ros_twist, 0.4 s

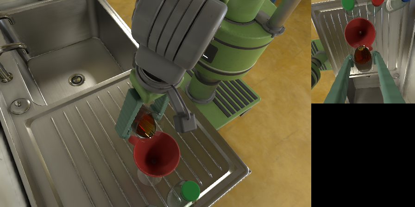R 668 232 1143, 0 -16 -99, 100 0 0, 71. Camera 806 417 1602, -37 -38 -85, -82 56 11

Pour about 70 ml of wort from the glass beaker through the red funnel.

twist: {linear: {x: 0.000, y: 0.009, z: 0.005}, angular: {x: -0.28, y: 0.00, z: 0.00}}
gripper: {position: 0.058}
